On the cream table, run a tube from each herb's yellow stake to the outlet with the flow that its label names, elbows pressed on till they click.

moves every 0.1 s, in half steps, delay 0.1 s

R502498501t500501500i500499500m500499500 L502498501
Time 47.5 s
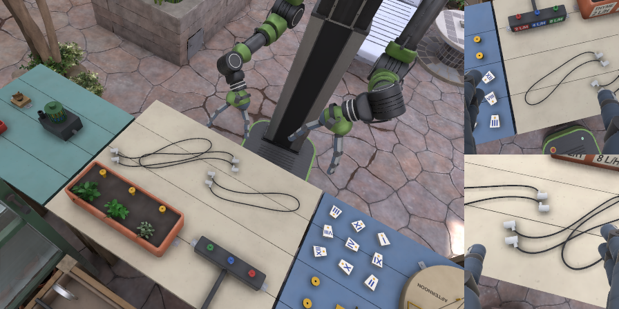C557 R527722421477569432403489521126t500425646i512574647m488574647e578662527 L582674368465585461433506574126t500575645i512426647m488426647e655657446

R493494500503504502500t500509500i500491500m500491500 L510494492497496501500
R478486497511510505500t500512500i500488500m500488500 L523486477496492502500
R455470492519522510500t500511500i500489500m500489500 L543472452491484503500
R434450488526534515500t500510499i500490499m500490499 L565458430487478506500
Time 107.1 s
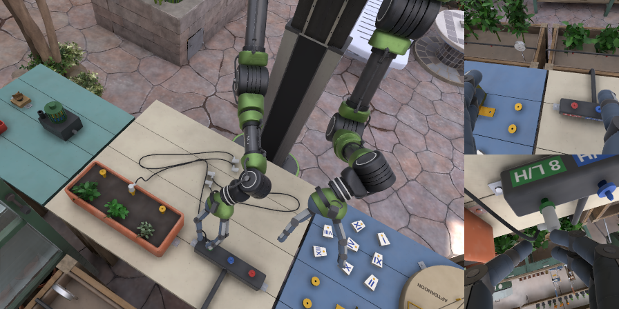C557 R511727318472568433582481446020t500481645i512518645m488518647e538670430 L573678300478563425409514539126t500575645i512426647m488426647e621688403

R498500504i500504505
R499486502505500503500t500499500i500505504
R506468505491498500500m500501500
R515446511475496497500
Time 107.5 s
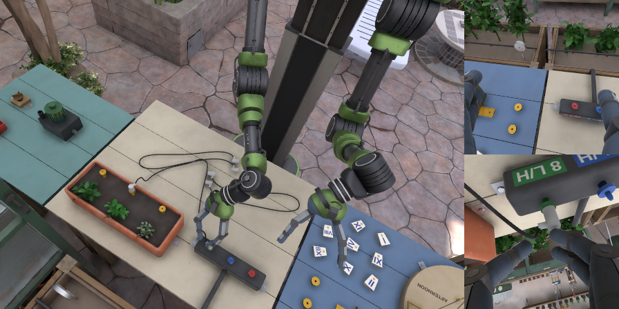C557 R511726318472570435582483445021t500480645i512519649m488518647e539671431 L573678299478563426409514539126t500575645i512426647m488426647e621688403

R532416531457494493500i500500499
R544396552446490487500i500498497
R555380571440486482500i500497497
R561370585439482480500
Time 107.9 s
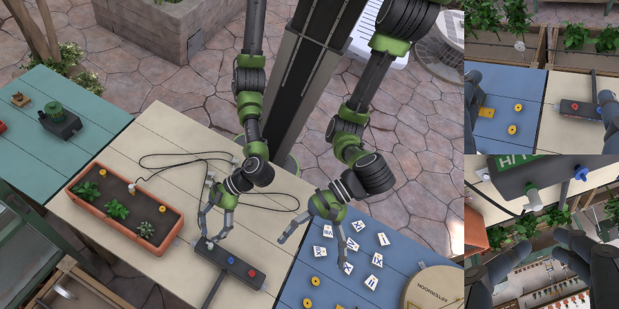C557 R516713322477555420583468454023t500480645i512520648m488519647e539683448 L573678299478563426409513539126t500575645i512426647m488426647e621688403

R576374577440476471500
R597386557442468463500
R612394538445462454500
R623396530445458447500
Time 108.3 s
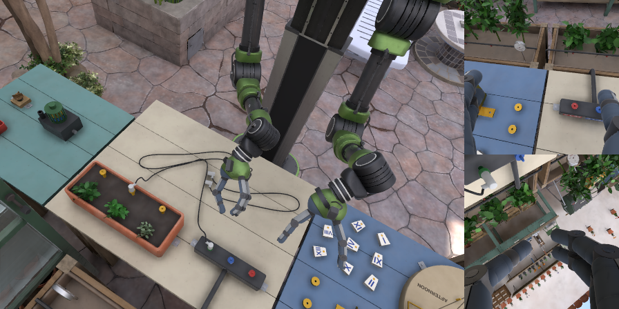C557 R529694332496529404580443479022t500480645i512519647m488519647e539691467 L573678299478563426409514539126t500575645i512426647m488426647e621688403

R622388532447456444500
R617382538446456441500
R605374548447458439500
R595368557448460437500
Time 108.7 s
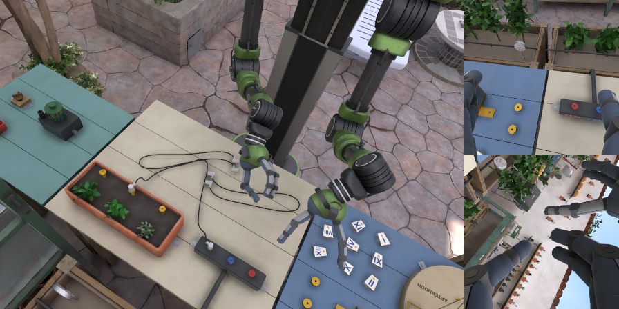C557 R549675337523497403559421516022t500480645i512519647m488519647e538693476 L573678299478563426409514539126t500575645i512426647m488426647e621688403

R580364565449462436500
R567362572450464434500
R550364577453466431500
R533366580454468429500
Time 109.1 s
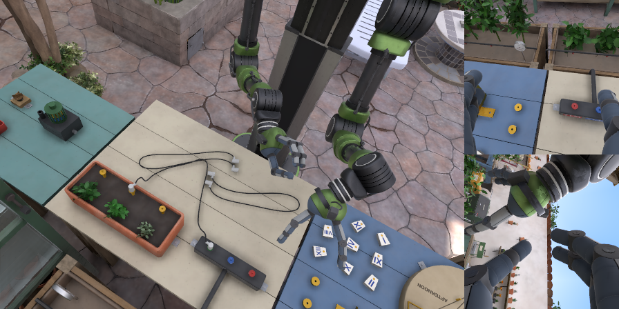C557 R563653347534461415522415548022t500480645i512519647m488519647e538694483 L573678299478563426409514539126t500575645i512426647m488426647e621688403

R512372581458472426500
R495380580458474425500
R477392576462478422500
R462404570466480419500
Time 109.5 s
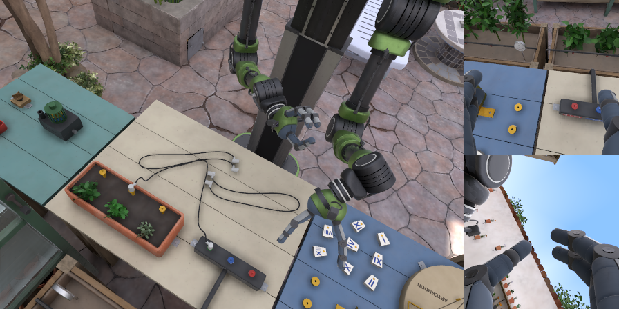C557 R565631360523430432480428567022t500480645i512519647m488519647e537695487 L573678299478563426409514539126t500575645i512426647m488426647e621688403

R446422563471482417500
R432438554474484416500
R420450551473494427500
R412458553470510443500
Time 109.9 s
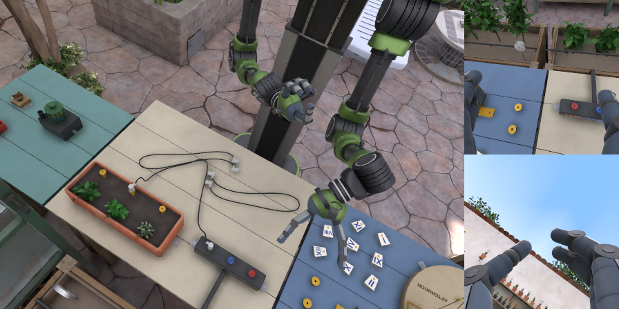C557 R555618370493416446446457573022t500480645i512519647m488519647e537695490 L573678299478563426409514539126t500575645i512426647m488426647e621688403

R410460559466526459500
R407462560465536466500
R404482552472530456500
R400510537480516440500
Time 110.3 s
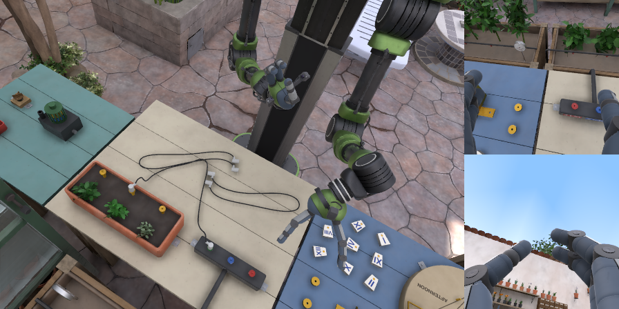C557 R540612379467413464449485585022t500480645i512519647m488519647e537695491 L573678299478563426409514539126t500575645i512426647m488426647e621688403

R398544518487504425500
R398570504493498417500
R405596490499498413500
R414618481504498413500
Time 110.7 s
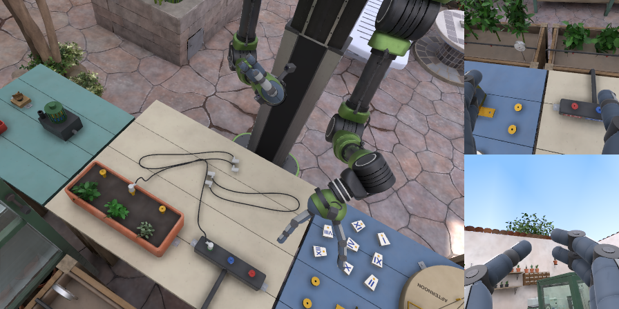C557 R523619382434431471451511587022t500480645i512519647m488519647e537695491 L573678299478563426409514539126t500575645i512426647m488426647e621688403

R429636473509500416500
R441650470515502418500
R457658469519504423500
R471662468524506427500
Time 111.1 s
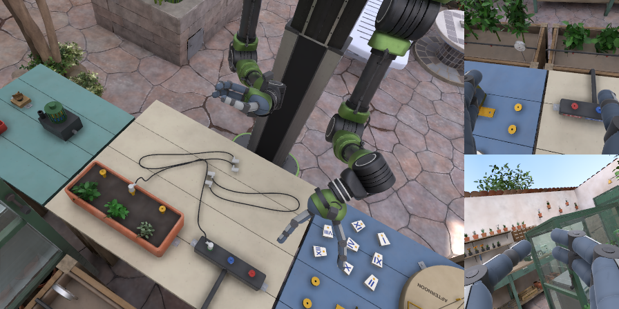C557 R510642377410470469460527588022t500480645i512519647m488519647e537695489 L573678299478563426409514539126t500575645i512426647m488426647e621688403

R487666472527508431500
R499668475531508435500
R512668479534508439500
R521668484537508440500
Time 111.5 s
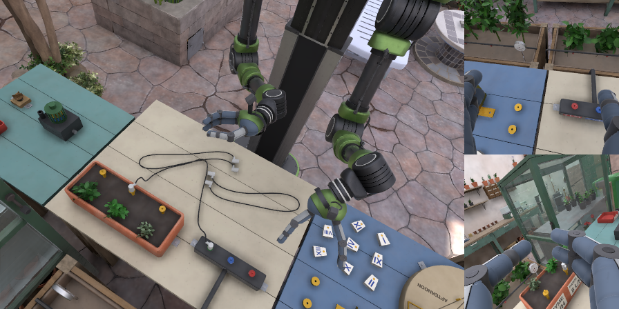C557 R508670372405510471475526593022t500480645i512519647m488519647e538695485 L573678299478563426409514539126t500575645i512426647m488426647e621688403

R531666491538510443500
R538664494542510445500
R548664501545512448500
R556662507548512450500
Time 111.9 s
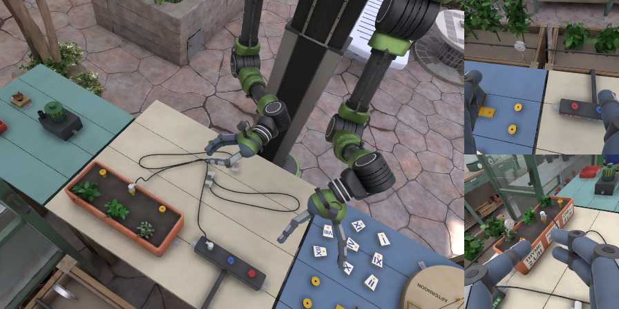C557 R513698370412544482486511598022t500480645i512519647m488519647e540694479 L573678299478563426409514539126t500575645i512426647m488426647e621688403

R564660515553512454500
R568656519558514457500
R564636519557512465500
R554612517551510473500
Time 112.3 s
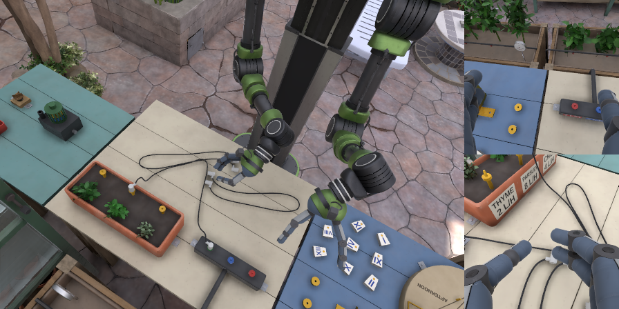C557 R523725373425566505493484598022t500480645i512519647m488519647e543692469 L573678299478563426409514539126t500575645i512426647m488426647e621688403

R535574510535508481500
R519538507
hold
hold
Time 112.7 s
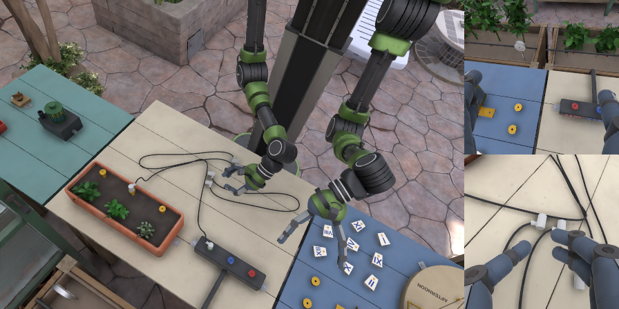C557 R529737374432570522495466594022t500480645i512519647m488519647e545689463 L573678299478563426409514539126t500575645i512426647m488426647e621688403

hold
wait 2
R499500502
R500500500
R500502500
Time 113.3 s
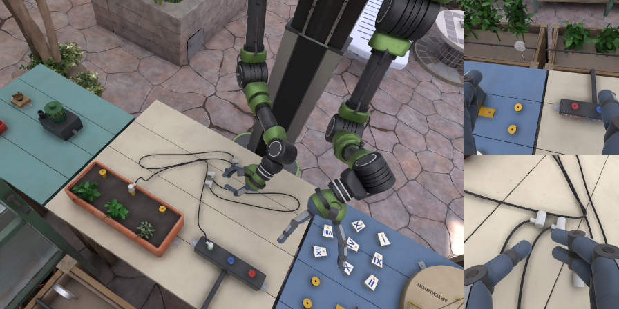C557 R529737375433570522495466594022t500480645i512519647m488519647e544689463 L573678299478563426409514539126t500575645i512426647m488426647e621688403

R500500500
hold
hold
R482502505500498500500
R465506508
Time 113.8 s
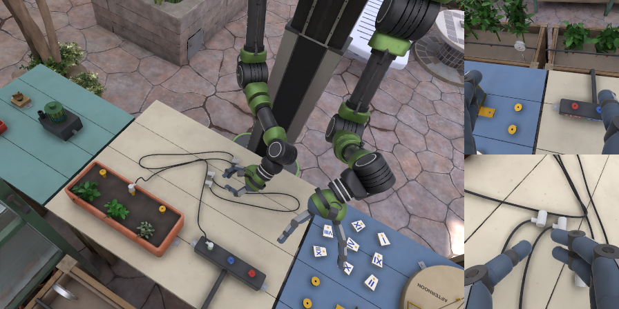C557 R529737374432570522494466594022t500480645i512519647m488519647e544689462 L573678299478563426409514539126t500575645i512426647m488426647e621688403

R445514513
R436518518500498500500
R431524518
R432530516500496500500
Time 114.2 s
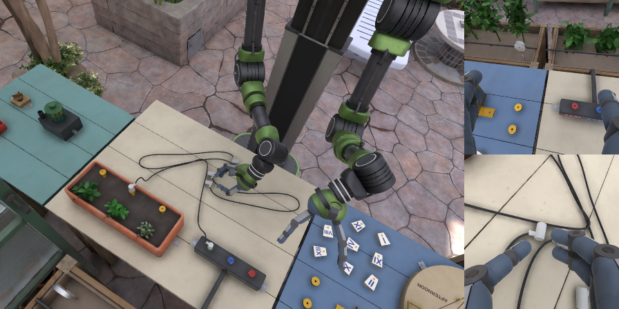C557 R520740376432570521493465594022t500480645i512519647m488519647e541691466 L573678299478563426409514539126t500575645i512426647m488426647e621688403

R445536513
R459536511
R477534507
R489528504
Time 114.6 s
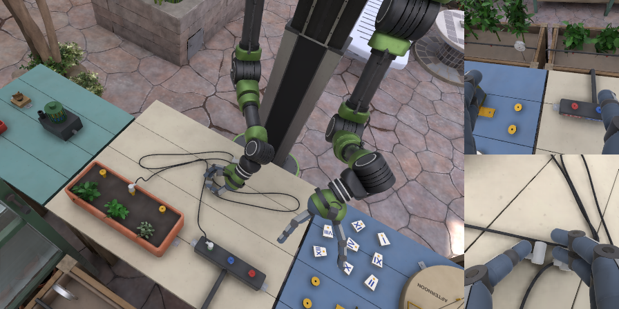C557 R512746378432570521492465593022t500480645i512519647m488519647e539691468 L573678299478563426409514539126t500575645i512426647m488426647e621688403

R496522503
R499514502
R500510504
hold
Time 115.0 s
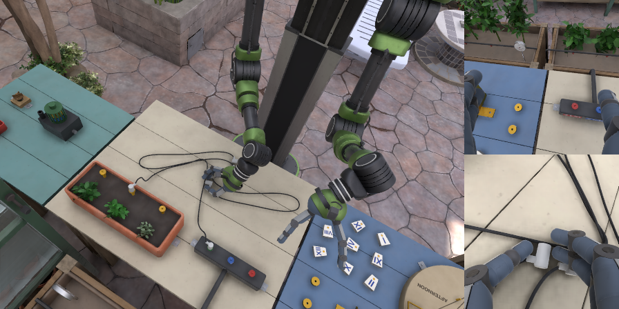C557 R512748377432570520492466594020t500482644i512519647m488519647e539691468 L573678299478563426409514539126t500575645i512426647m488426647e621688403

Rt500501502i500495500m500495500
Rt500502502i500494500m500494500
Rt500502501
Rt500504501i500494500m500499500
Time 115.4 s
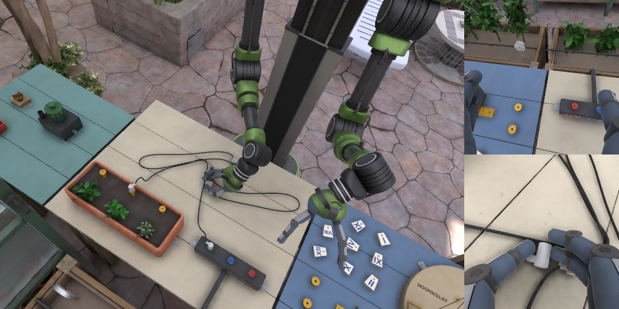C557 R512748377432570520492466594013t500485645i512514647m488516647e539691468 L573678299478563426409514539126t500575645i512426647m488426647e621688403

Rt500504500i500494499m500500499
Rt500504500i500494499
Rt500504500i500494499
Rt500499501i500495500
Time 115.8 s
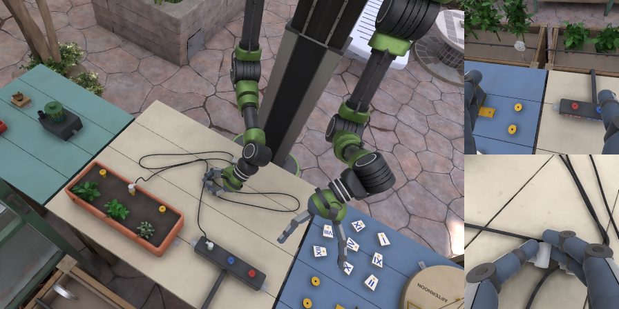C557 R512749377432570520492466594006t500490645i512508646m488517647e539691468 L573678299478563426409514539126t500575645i512426647m488426647e621688403

hold
Ri500496501m500499500
Ri500495500
Rt500501500i500499500
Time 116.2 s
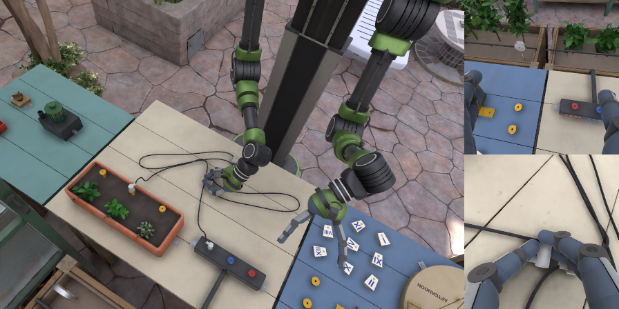C557 R512749377432570520492466594004t500490645i512503647m488517647e539691468 L573678299478563426409514539126t500575645i512426647m488426647e621688403

Rt500507497i500496497m500493498
Rt500513494i500492495m500488496
Rt500516492i500489494m500485494
hold
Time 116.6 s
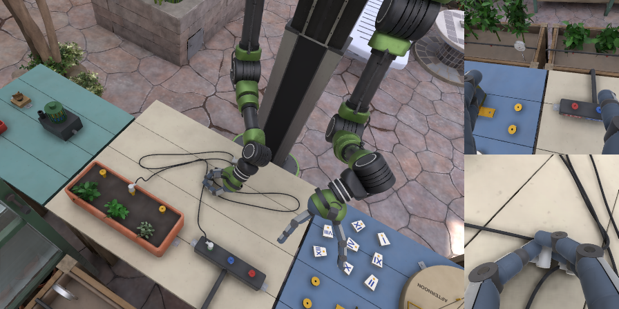C557 R512749377432570520492466594000t500493644i512500645m488516647e539691468 L573678299478563426409514539126t500575645i512426647m488426647e621688403

hold
R500488504
R500472504498502499500
R500448500494506495500
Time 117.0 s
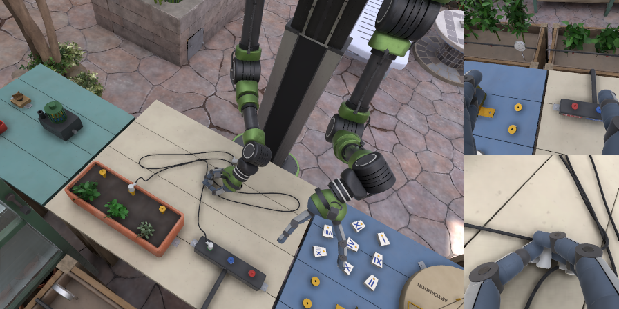C557 R512748378432571520492466594000t500493643i512499644m488516647e539692468 L573678299478563426409514539126t500575645i512426647m488426647e621688403

R502430492484512488500t500508497i500496498m500490497
R505416480471522477500t500504499i500499500m500493498
R507410466458532467500
R513412449451540459500i500498499
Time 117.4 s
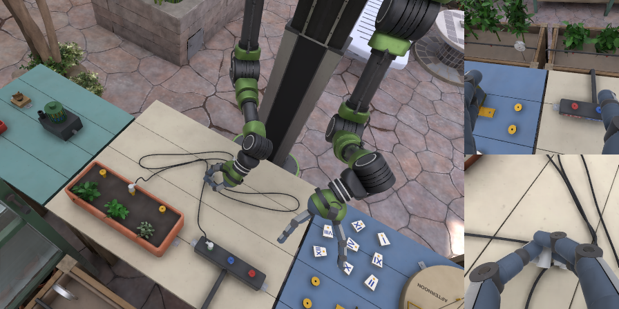C557 R513736375442580517499479598000t500492644i512500645m488517647e538692469 L573678299478563426409514539126t500575645i512426647m488426647e621688403

R516418434448542455500
R520428421446544454500
R525438410446544456500
R528450400444544455500
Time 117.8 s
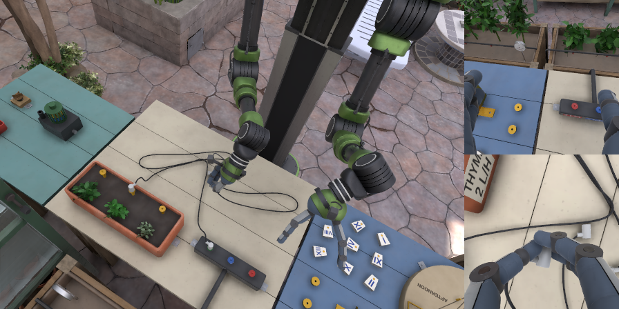C557 R516725363466594502521505598000t500492644i512500645m488517647e537690463 L573678299478563426409514539126t500575645i512426647m488426647e621688403

R531460393446544456500t500506497m500492497
R531470389444542455500t500508497i500496498m500490497
R531478384444544455500t500510495i500494497m500489496
R531488384444542455500t500511495i500493497m500488496
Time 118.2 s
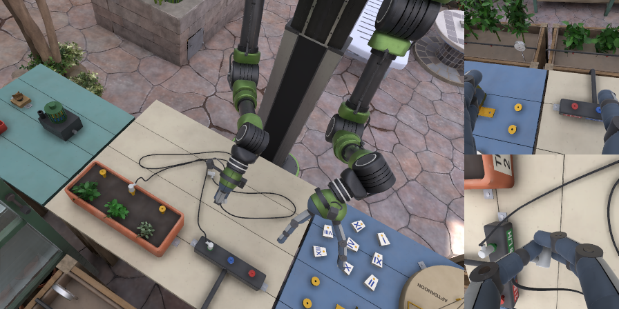C557 R522719344488597478547525584000t500493644i512500645m488517647e537687456 L573678299478563426409514539126t500575645i512426647m488426647e621688403

R531498384445544454500t500512494i500492496m500486495
R529506388444542455500t500513493i500491495m500485494
R528516391444544455500
R524524398444544455500
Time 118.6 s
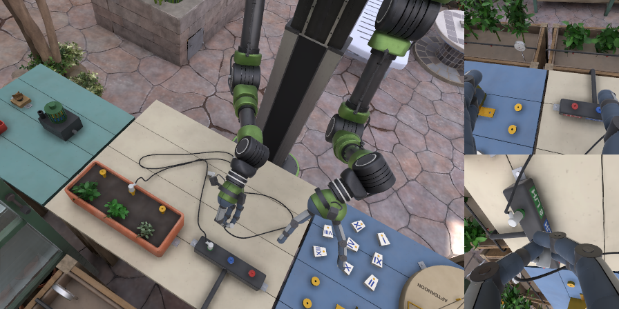C557 R527720324502587451573532561000t500494643i512499644m488516647e537684449 L573678299478563426409514539126t500575645i512426647m488426647e621688403

R522530408446542456500
R517530428458532467500
R511526450473520478500
R507514472485510489500
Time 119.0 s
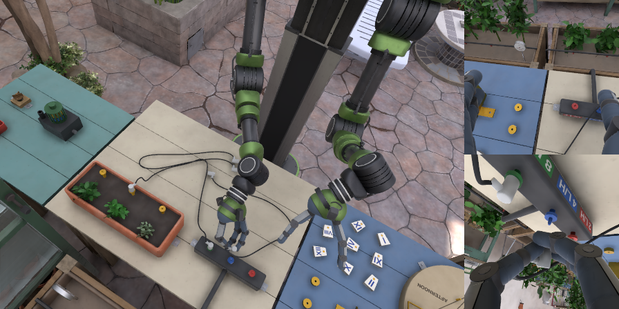C557 R530724310507571430589528537000t500494643i512499644m488516647e538679442 L573678299478563426409514539126t500575645i512426647m488426647e621688403

Rt500508497i500496498m500489496
R500502500t500504499i500499500m500493498
hold
Ri500498499
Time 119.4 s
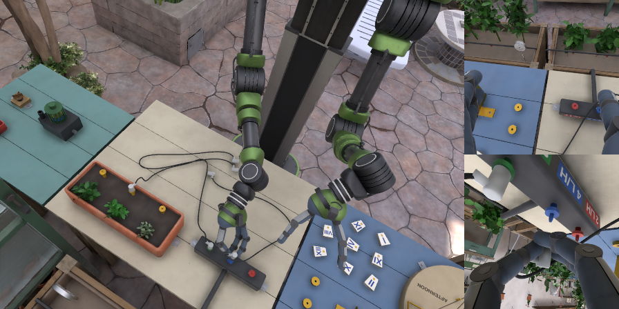C557 R530725309507569428590527535000t500493644i512500645m488517647e539678441 L573678299478563426409514539126t500575645i512426647m488426647e621688403

hold
hold
hold
R498496504
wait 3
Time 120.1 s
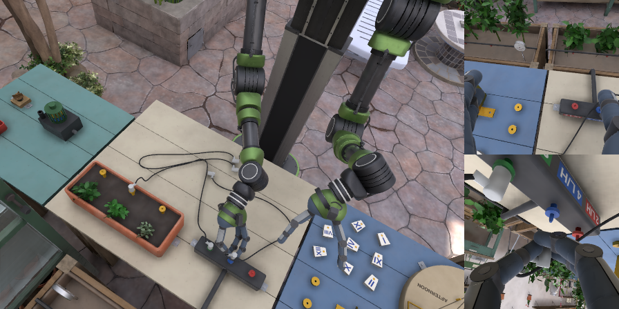C557 R530725309507569428590527535000t500493644i512500645m488517647e539678441 L573678299478563426409514539126t500575645i512426647m488426647e621688403

R499508506498500499500
R499520506497502496500
R499530506
R497532505
R498526504
